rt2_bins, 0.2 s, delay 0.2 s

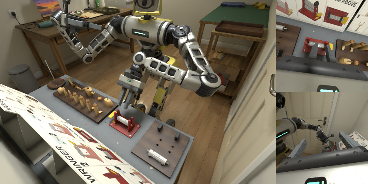R 360 -87 377, -16 98 -7, 91 17 37, 110. L 462 165 110, 68 2 -73, 4 -100 0, 26. Camera 779 510 558, -60 -49 -64, -61 79 -3

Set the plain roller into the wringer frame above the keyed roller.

0 128 128 128 128 128 128 0 138 165 123 128 126 128 109
